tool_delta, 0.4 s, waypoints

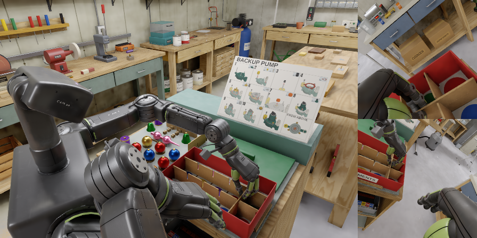R -2 407 304, 0 100 0, 87 0 49, 96, tips 15 -12 123, 21 106 124, 4 106 125, -13 107 122, -28 104 102. L 192 594 563, 5 100 -7, -78 8 62, 0, tips 15 -40 124, 24 -52 125, 7 -53 125, -10 -43 56, -22 -42 51. Base. Camera 1531, -1 48 87, 100 3 0

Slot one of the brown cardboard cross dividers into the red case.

R500500500500500500500 L500500500500500500508t500506500i500494500m500494500r500501500l501501500 B500500500
